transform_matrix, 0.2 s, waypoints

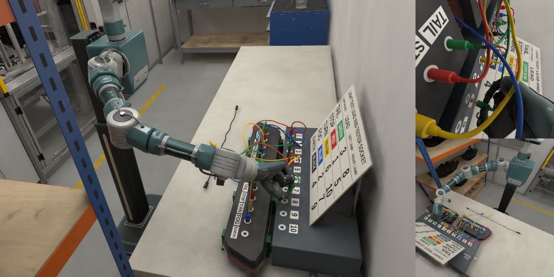R 765 -437 119, 74 -31 -60, 40 92 2, 0, tips 18 36 106, 19 58 108, 6 45 62, -10 44 55, -22 42 50. Base. Camera 780 -1138 788, -28 79 -55, 96 27 -10
matrix: -0.545 0.396 0.739 0.765 0.250 0.918 -0.308 -0.437 -0.801 0.017 -0.599 0.119; gripper: 0.000; thumb: 0.018 0.036 0.106; index: 0.019 0.058 0.108; middle: 0.006 0.045 0.062; ring: -0.010 0.044 0.055; little: -0.022 0.042 0.050
base: 0.000 0.000 0.000

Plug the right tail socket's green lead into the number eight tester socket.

matrix: -0.545 0.396 0.739 0.760 0.247 0.918 -0.309 -0.435 -0.801 0.014 -0.598 0.109; thumb: 0.020 0.045 0.102; index: 0.020 0.050 0.104; middle: 0.006 0.045 0.063
